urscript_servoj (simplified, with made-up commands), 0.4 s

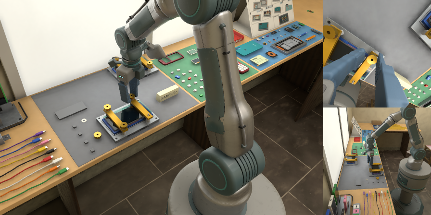R joints 25 21 114 -4 44 161, 461 -218 60, 0 -6 -100, -7 -100 6, 32. Torso joints 38. Base. Camera 22 474 760, 30 -67 -68, -88 -47 6
servoj([0.4416, 0.3655, 1.9901, -0.0747, 0.7625, 2.8186])
rq_move(164)
set_torso([0.038])
set_base([0.000, 0.000, 0.0000])

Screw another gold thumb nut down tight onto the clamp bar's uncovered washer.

servoj([0.4407, 0.3682, 1.9885, -0.0652, 0.7448, 2.3919])
